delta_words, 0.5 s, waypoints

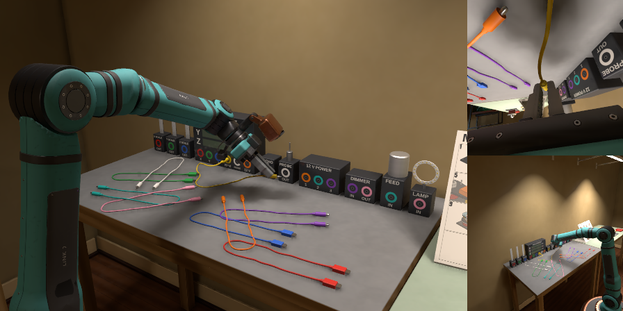R 89 478 1178, 68 70 -23, 31 1 95, 10. Camera 561, -1 34 94, 100 3 0

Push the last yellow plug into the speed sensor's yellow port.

R left 25 up 5 away 50 ccw 42 close 10
